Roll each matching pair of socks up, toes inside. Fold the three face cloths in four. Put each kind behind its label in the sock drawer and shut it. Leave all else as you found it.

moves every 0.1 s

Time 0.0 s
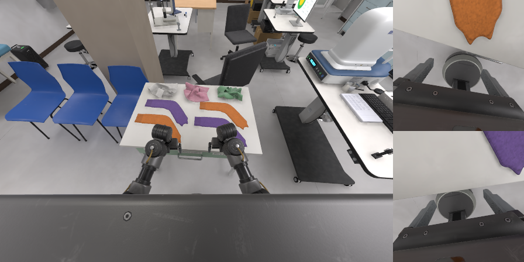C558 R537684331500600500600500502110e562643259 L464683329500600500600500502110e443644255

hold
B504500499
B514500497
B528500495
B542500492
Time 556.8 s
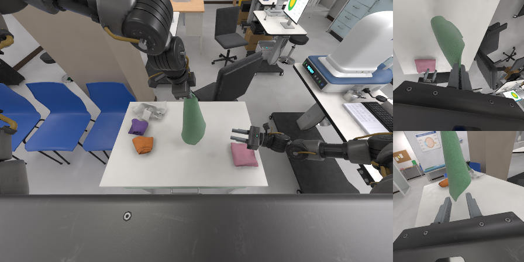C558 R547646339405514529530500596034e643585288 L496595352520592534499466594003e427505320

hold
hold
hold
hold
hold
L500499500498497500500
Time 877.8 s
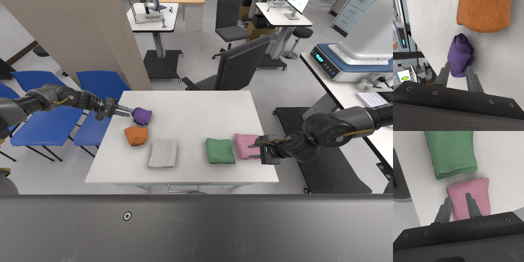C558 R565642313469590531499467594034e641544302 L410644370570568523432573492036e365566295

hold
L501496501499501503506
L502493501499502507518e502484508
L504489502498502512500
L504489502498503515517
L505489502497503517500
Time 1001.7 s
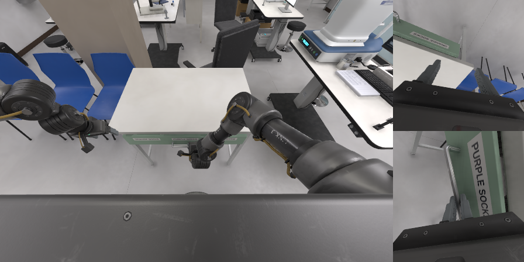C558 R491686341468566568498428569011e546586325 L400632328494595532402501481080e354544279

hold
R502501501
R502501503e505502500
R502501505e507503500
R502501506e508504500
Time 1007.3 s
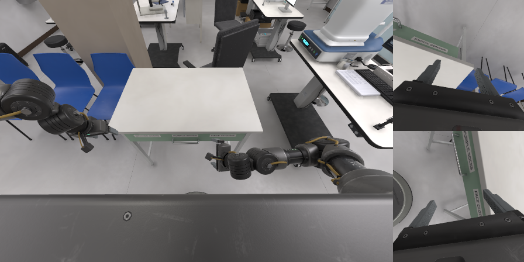C558 R523656319468576557499440580110e618609297 L400631328494595532402500481080e353544279

R511494502e495519481
R510497501e492517488
R509500503500501499500e495508495
hold
hold
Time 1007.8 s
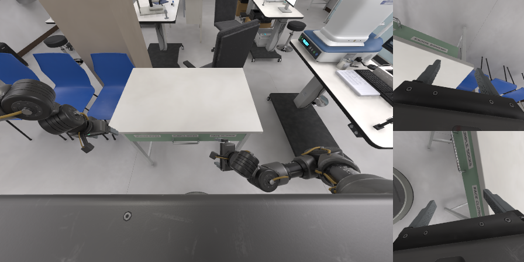C558 R527654319469577556499441581110e617615291 L400631328494595532402500481080e353544279

hold
hold
hold
hold
hold
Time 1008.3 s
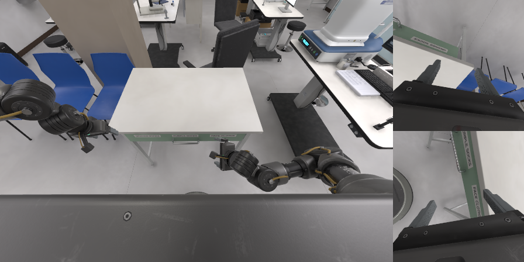C558 R528654319469577556499441581110e617614291 L400631328494595532402500481080e353544279

hold
hold
hold
hold
hold
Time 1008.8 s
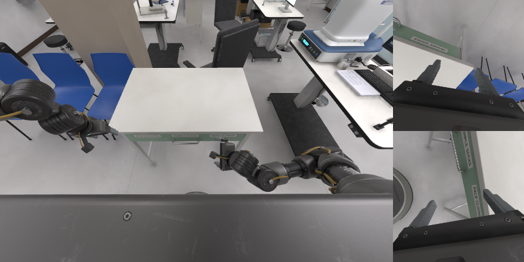C558 R528654319469577556499441581110e617614291 L400631328494595532402500481080e353544279

done
